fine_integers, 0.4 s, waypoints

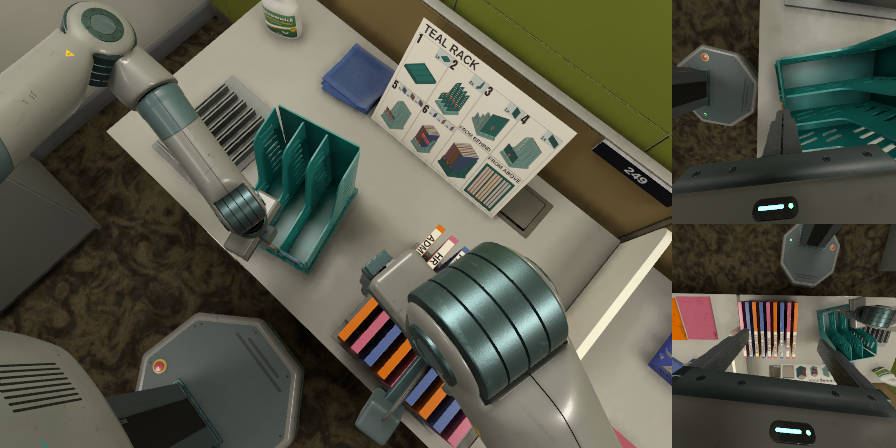R 490 -181 608, 0 0 -100, 0 100 0, 128. L 440 144 141, 2 1 -100, 93 36 2, 1. Camera 413 -141 1139, 17 21 -96, 77 -63 0
49030,-18077,60781,-5,-31398,0,12800,43957,14410,14133,17692,25846,316,68

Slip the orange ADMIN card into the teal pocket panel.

49043,-18054,60778,-1,-31404,3,12800,43984,14459,12951,17686,25841,316,0
